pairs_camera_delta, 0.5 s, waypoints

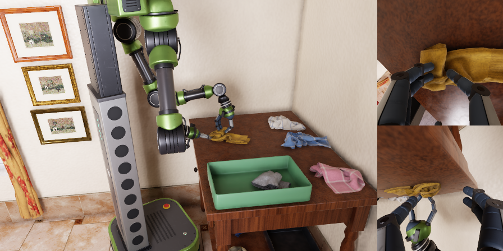R 63 56 1529, 43 16 89, -87 -17 46, 89, tips 0 -54 145, 12 52 147, -12 53 146. L 197 21 1616, -11 83 55, 76 43 -49, 24, tips 0 21 146, 12 -20 147, -12 -20 147. Base. Camera 1542, -5 -90 -43

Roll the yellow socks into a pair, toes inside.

R: position x=+0 y=+0 z=+0 grip=-1 thumb thumb_x=+0 thumb_y=+0 thumb_z=+1 index index_x=+0 index_y=+0 index_z=+0 middle middle_x=+0 middle_y=+0 middle_z=+1 | L: position x=+2 y=+0 z=-1 rotation rx=-2.9 ry=+1.6 rz=-2.9 grip=+3 thumb thumb_x=+0 thumb_y=+1 thumb_z=+0 index index_x=+0 index_y=-2 index_z=+0 middle middle_x=+0 middle_y=-1 middle_z=+0 | base forward=+0 left=+0 turn_left=+0.0
